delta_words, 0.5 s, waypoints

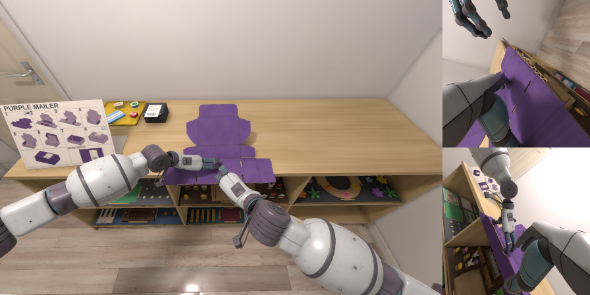R 37 606 343, 3 85 53, -62 -40 67, 79, tips 22 10 153, 30 109 155, 6 109 155. L -124 708 521, 2 82 57, -100 3 -1, 119, tips 22 44 130, 30 -160 130, 6 -160 132. Base. Head 0 48. Camera 709, 0 74 67, 100 0 0

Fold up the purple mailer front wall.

R left 7 up 6 away 53 tipnear 20 cw 32 tipleft 15 close 23t501518499i500487499m500490499 L left 3 down 22 near 1 tipleft 2t511490505i510527513m500500500 B500500500
